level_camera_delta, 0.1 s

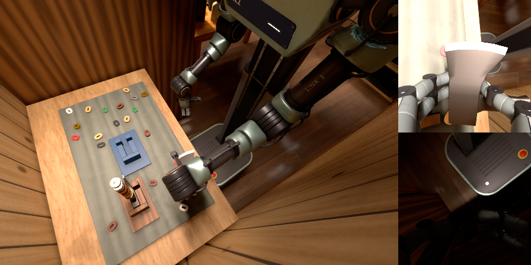R 12 864 629, 17 97 18, -2 18 -98, 33, tips 0 -25 129, 12 24 130, -12 24 130. L 19 689 224, 11 89 45, 88 -30 37, 37, tips 0 28 145, 12 -26 146, -12 -26 146. Base. Camera 1547, 8 87 49, 100 -9 0

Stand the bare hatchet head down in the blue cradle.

R500500501500500500499t500500500i500500500m500500500 L499497500500500499485t500469487i500525492m500523492 B497506523
